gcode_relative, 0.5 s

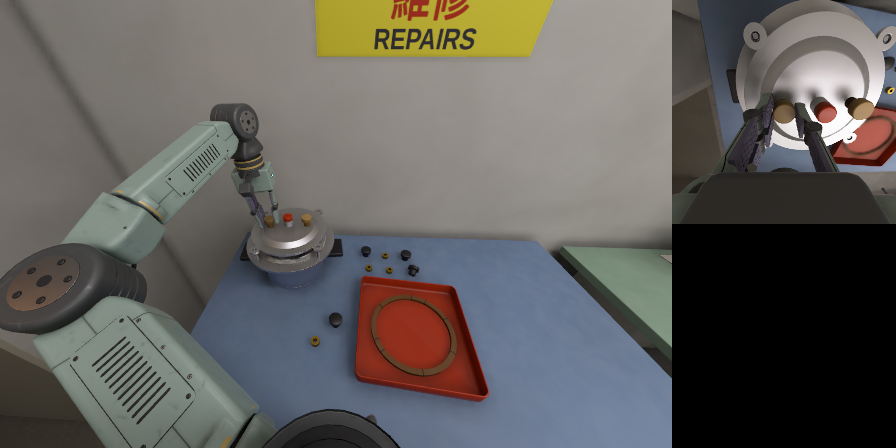R 744 156 202, 0 -9 -100, 2 -100 9, 27. Base. Camera 243 -4 562, 79 -4 -61, -5 -100 0

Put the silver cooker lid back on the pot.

G91 G1 X-0.2 Y0.0 Z-23.9 A0.0 B0.0 C0.0 S15.3
